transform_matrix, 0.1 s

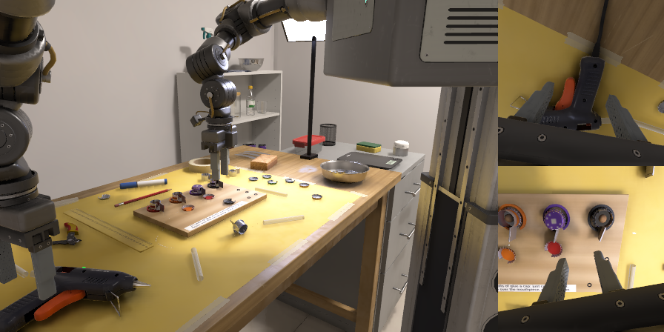R 358 -342 72, 0 0 -100, -42 -91 0, 37. L 596 140 66, 0 0 -100, 89 -45 0, 75. Base. Camera 291 580 357, -1 -96 -28, -100 1 0
right matrix: 0.908 -0.419 0.003 0.358 -0.419 -0.908 -0.001 -0.342 0.004 0.000 -1.000 0.072; gripper: 0.037
left matrix: 0.448 0.894 0.001 0.596 0.894 -0.448 0.004 0.140 0.004 -0.001 -1.000 0.066; gripper: 0.075
base: 0.000 0.000 0.000

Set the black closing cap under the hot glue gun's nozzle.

right matrix: 0.775 -0.632 -0.001 0.342 -0.632 -0.775 -0.002 -0.297 0.000 0.003 -1.000 0.072; gripper: 0.041
left matrix: 0.448 0.894 0.000 0.596 0.894 -0.448 0.004 0.140 0.003 -0.001 -1.000 0.066
